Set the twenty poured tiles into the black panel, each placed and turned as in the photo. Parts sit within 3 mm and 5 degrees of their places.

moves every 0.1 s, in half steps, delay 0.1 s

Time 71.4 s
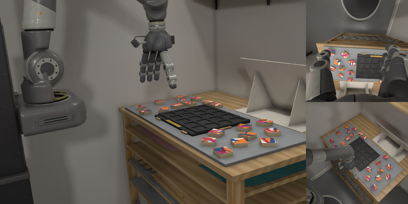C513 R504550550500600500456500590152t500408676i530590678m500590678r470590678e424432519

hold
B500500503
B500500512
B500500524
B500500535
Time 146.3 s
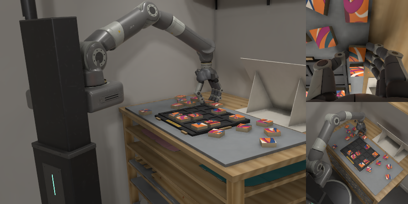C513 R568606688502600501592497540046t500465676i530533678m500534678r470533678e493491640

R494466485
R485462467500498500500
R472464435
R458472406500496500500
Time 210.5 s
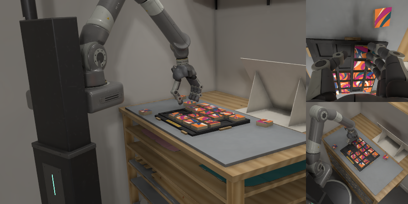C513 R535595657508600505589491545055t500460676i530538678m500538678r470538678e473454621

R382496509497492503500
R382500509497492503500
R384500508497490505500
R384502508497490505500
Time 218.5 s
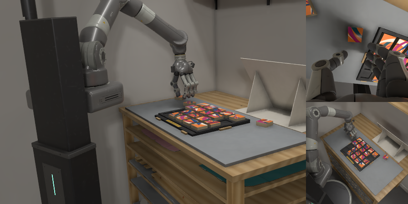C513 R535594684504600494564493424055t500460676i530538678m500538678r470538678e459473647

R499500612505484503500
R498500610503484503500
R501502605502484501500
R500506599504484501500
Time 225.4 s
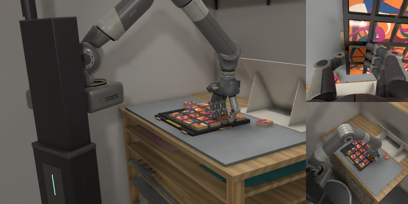C513 R572603597496599510457490589046t500465675i530533678m500535678r470533678e509463574

Rt500499500i500501500m500501500r500501500
Rt500498500i500503500m500503500r500503500
hold
Rm500502500
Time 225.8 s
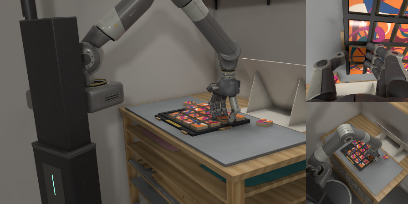C513 R573603597496599510457490589050t500463676i530535678m500537678r470535678e509463574

R500496500r500500499
R500486500r500499500
R504474499500498500500t500497500i500502500m500502500r500502500
R512464497m500501500
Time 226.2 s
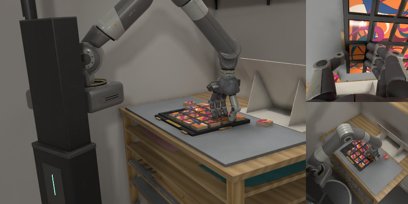C513 R573601597496599510456489589051t500463676i530536678m500537678r470535677e508463574

R533462493498496501500t500497500i500502500e498500507
R569476488496490499500
R598490486495486497500
R606498484495486497500
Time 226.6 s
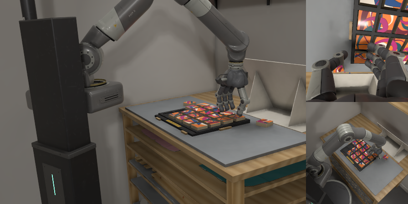C513 R587594595496600507450492586055t500460676i530538678m500538678r470538678e511467575

R603502483495486497500
R603506483495484495500
R591512484495486495500
R558518491497492497500
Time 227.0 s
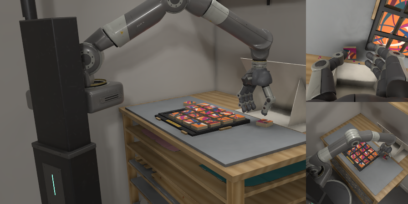C513 R609596591497600503440496580055t500460676i530538678m500538678r470538678e523484576

R528520497
R510514497
R502508499
R500504500499500498500
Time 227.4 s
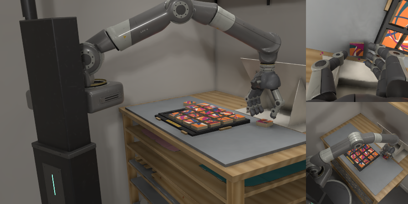C513 R613599590497600502439497579055t500460676i530538678m500538678r470538678e525489576

hold
hold
R498516499
R498530499
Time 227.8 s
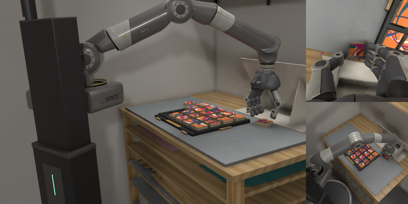C513 R613599590498600502439497579055t500460676i530538678m500538678r470538678e525489576

R498532501
R500524500
R500518500
R500512500
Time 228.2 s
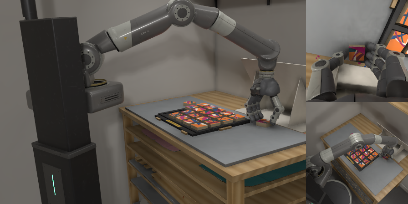C513 R613606590498600502439497579055t500460676i530538678m500538678r470538678e527493576

hold
hold
Rt500504500i500496500m500495500r500497501
Rt500505500i500495500r500496501
Ri500495500m500495500
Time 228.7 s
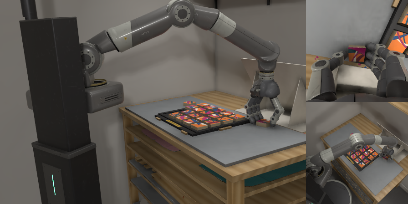C513 R613607590498600502439497579054t500460676i530538678m500538678r470537678e527493576

Rt500501500i500499500m500499500r500499500
Rt500503499i500499499m500498499r500499499
Rt500505499i500498499m500496499r500498499
hold
Rt500506499i500498500r500497500
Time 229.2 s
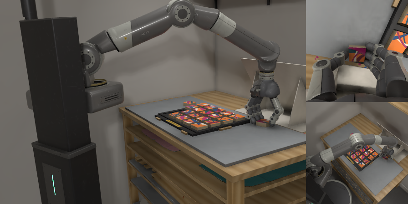C513 R613607590498600502439497579046t500465676i530533678m500534678r470533678e527493576

Rt500505499m500496499
Ri500497500
Rt500505499m500495499
R500498500
R500490500
R498478501
R489466507500506500500
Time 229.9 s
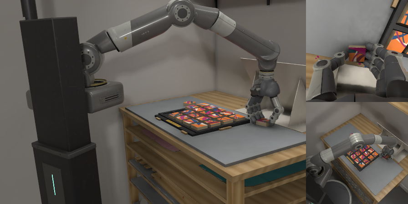C513 R612605590498600502439497579046t500464676i530532678m500534678r470533678e526491576

R476460517500514500500
R444460540502534499500
R413466562502552501500
R397474573502560501500
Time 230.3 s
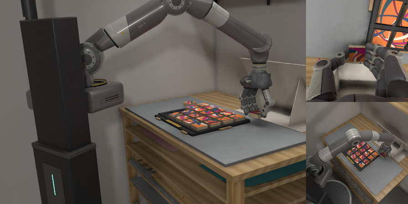C513 R601596598499600504461496592046t500464676i530532678m500534678r470533678e518476580

R395484573502562501500
R398492568503560503500
R399498570503560503500
R399500570502560501500e439454558
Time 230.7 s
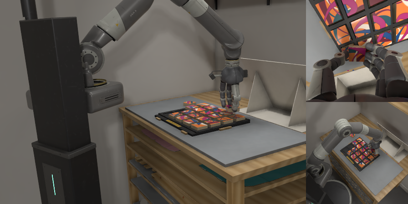C513 R578594615501600506508494600046t500464676i530532678m500534678r470533678e504462590

R397498571502562501500e435458559
R397498573502562501500e433464551
R399500570501560502500
R399500572500558500500
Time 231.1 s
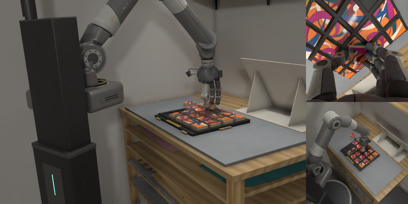C513 R555594631504600506553492584046t500464676i530532678m500534678r470533678e489453603

R399500572502558499500
R404504567502558499500
R411508561500554500500
R432514549500540500500
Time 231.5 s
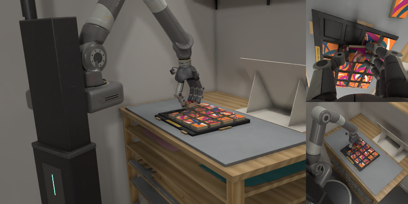C513 R533595646508600505584491553046t500464676i530532678m500534678r470533678e473450614

R460522529500522500500
R484526510500510500500
R496526501
R498520501
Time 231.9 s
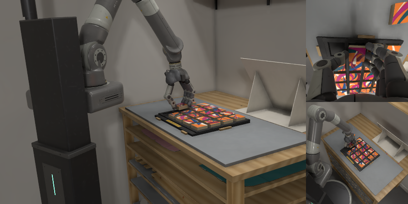C513 R528601650509600504589491544046t500464676i530532678m500534678r470533678e471452619

R500514500
R502510499
R500506500
R500502500502502499500
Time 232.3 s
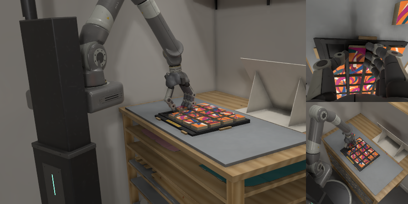C513 R528603650509600504589491544046t500464676i530532678m500534678r470533678e472453620

hold
R500500500
hold
Rm500497499r500498499
Rt500502500i500499500m500498500r500499500
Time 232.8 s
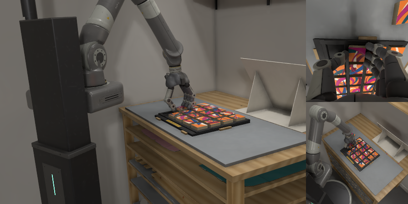C513 R528603650509599504590490543046t500464676i530532678m500534678r470533678e472453620

Rt500499500i500501500m500501500r500501500
Rt500498500i500502500m500502500r500502500
Rt500498500i500503500m500503500r500503500
Rm500502500
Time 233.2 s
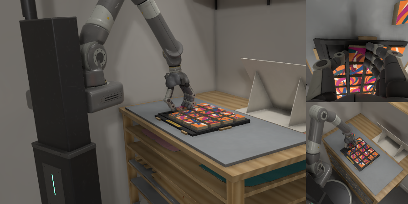C513 R528603650509599504590490543049t500463676i530534678m500535678r470534678e472453620

hold
R500492500
R500482500t500499500i500501500m500503500r500501500
R501470504500506500500t500498500i500503500r500503500
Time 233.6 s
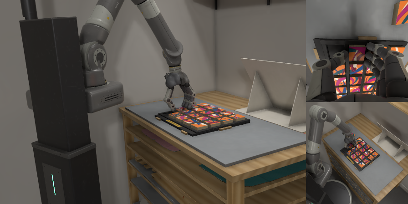C513 R528603650509599504590490543050t500462676i530535678m500536678r470536678e472453620

R504460514498514501500t500497500
R514466538499536502500
R525482562499562504500
R531494579499576504500
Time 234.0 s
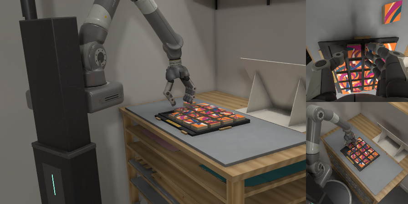C513 R529595654509600503595491530055t500460676i530538678m500538678r470538678e467451621

R532500582499578504500
R532500581501578504500
R534500580501580502500
R534504580502580501500
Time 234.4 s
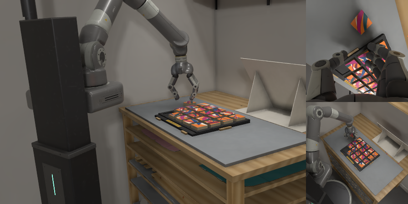C513 R536594671505600498595495470055t500459676i530538678m500538678r470538678e465463636

R531508579505576503500
R524514558502558501500
R515520531502534499500
R506518513502514499500
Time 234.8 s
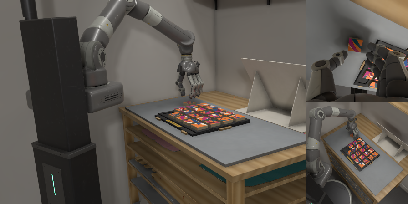C513 R543597688502600497563496422056t500459676i530538678m500538678r470538678e467481649

R501512504502504499500
hold
R499502498
hold
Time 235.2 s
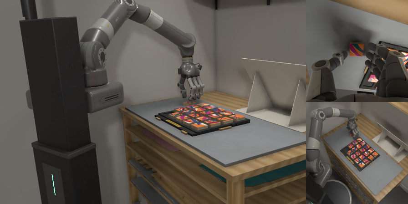C513 R544599689502600497560497420056t500459676i530538678m500538678r470538678e467482650

hold
R499516498500498500500
R499530498
R499532498
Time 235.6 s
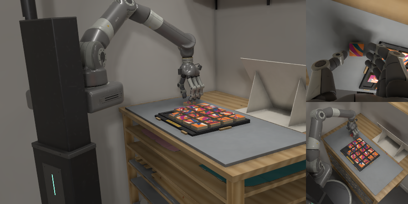C513 R544601689502600497560497420056t500459676i530538678m500538678r470538678e468483650

R500526500
R499518498
R500510500
R500504500
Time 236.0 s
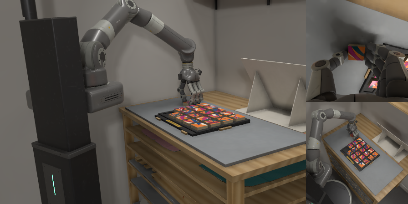C513 R544606689502600497560497420056t500459676i530538678m500538678r470538678e468485651

hold
Rt500504500i500496500m500496500r500496500
Rt500505500i500495500m500495500r500495500
Rr500495500
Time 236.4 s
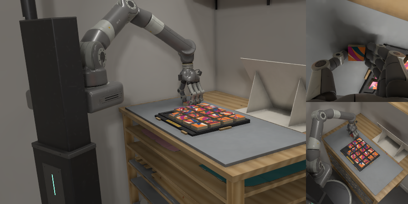C513 R544607689502600497560497420051t500461676i530536678m500536678r470536678e469485651

Rt500505500i500496500m500496500r500496500
Rt500503500i500499500m500499500r500499500
Rt500505499i500498500m500497500r500498500
Ri500498499m500497499
Rt500506498i500496499m500496499r500497499
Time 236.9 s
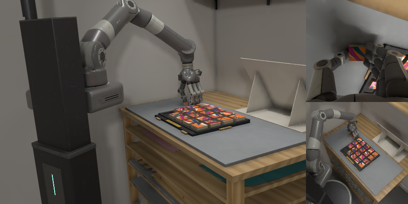C513 R544607689502600497560497420047t500464676i530534678m500534678r470532678e469485651

Rt500506499m500495499
hold
Rr500499500
R500498500
R500490500
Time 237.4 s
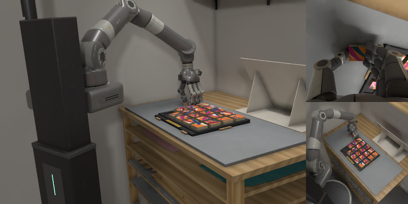C513 R544607689502600497560497420046t500465676i530533678m500534678r470531678e469485651

R499478498
R494466491
R486460477498502501500
R466460449496504501500e461454486
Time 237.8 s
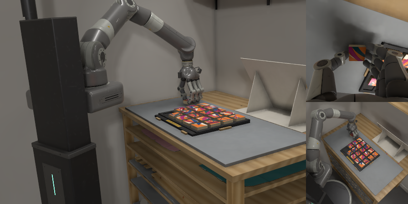C513 R543601688502600498560497420046t500465676i530533678m500534678r470532678e466480649

R448466423494508500500e449442478
R441476412492510500500e449440472
R440484408492510502500e455448473
R440494408492510502500
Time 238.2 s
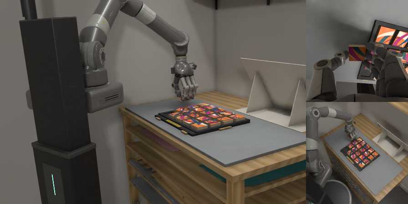C513 R533595673502600494556494417046t500465676i530533678m500534678r470532678e457470645

R440500408490510501500
R439504409490510503500
R444508415492510502500
R461518440494508502500
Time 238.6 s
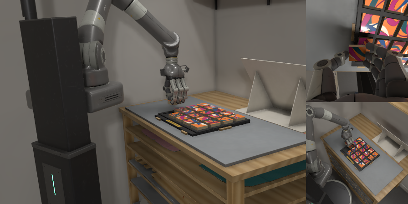C513 R519595653500599489549490414046t500465676i530533678m500534678r470532678e449460638

R479526468494504502500
R493528487
R499524496
R499518498
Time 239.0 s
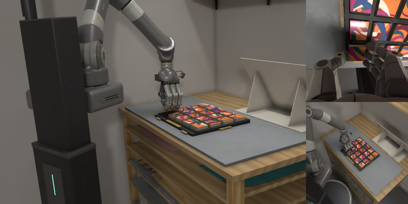C513 R513600644499599486546488412046t500465676i530533678m500534678r470532678e448461639

R500512500
R501508502
R500506500
R500502500
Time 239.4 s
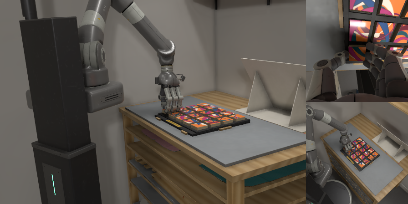C513 R514603644499599486546488412046t500465676i530533678m500534678r470532678e449462640

hold
hold
R500500500500504500500
R500500500500508500500t500504499i500497500m500497500
Rt500501500i500499500m500499500r500499500
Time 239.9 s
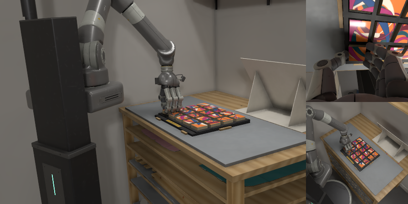C513 R513603644499599486545488412046t500465676i530533678m500534678r470532678e449462640

Rt500499500i500501500m500501500r500501500
Rt500498500i500502500m500502500r500502500
Rt500498500i500503500m500503500r500503500
Rt500498500
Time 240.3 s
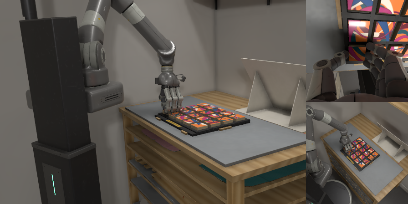C513 R514603644498599486543488411049t500463676i530535678m500536678r470533678e449462640

Rm500501500
Rr500502500
R500498500
R500490500r500501500
R496474501t500496500i500503500m500503500r500504500
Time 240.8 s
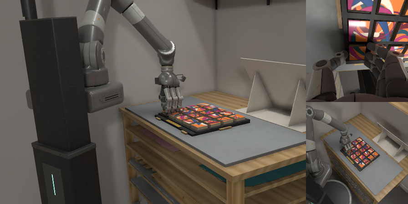C513 R514603644498599486543488411052t500462676i530536678m500537678r470535678e448462640

R485444504502500499500t500488500i500512500m500512500r500513500
R467420507504500499500t500486500i500514500m500513500r500514500
R437428511508500498500i500511500
R413448517512500497500r500506500
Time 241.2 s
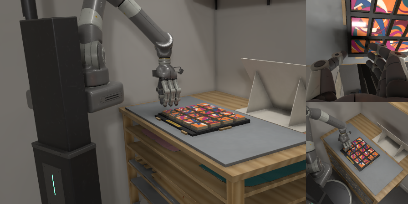C513 R508589645500599489543490410072t500452676i530547678m500547678r470547678e438451628

R404460519512500499500
R423464514508500500500
R451468509506500500500
R477482506
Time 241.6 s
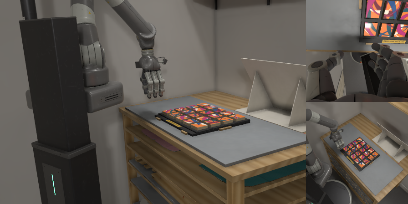C513 R491581648501600496543496410079t500448676i530550678m500550678r470550678e430443615

hold
R501500502
hold
hold
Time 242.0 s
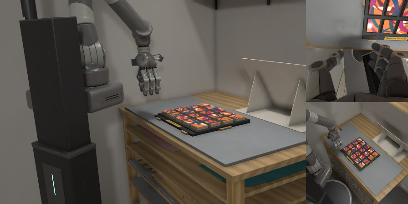C513 R488579649501600498543498410079t500448676i530550678m500550678r470550678e428441611

hold
hold
hold
hold
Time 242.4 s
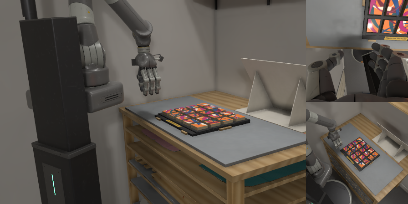C513 R488579649501600498543498410079t500448676i530550678m500550678r470550678e429441611

hold
hold
hold
hold
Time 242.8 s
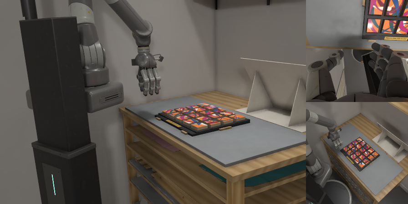C513 R488579649501600498543498410079t500448676i530550678m500550678r470550678e429441612

done
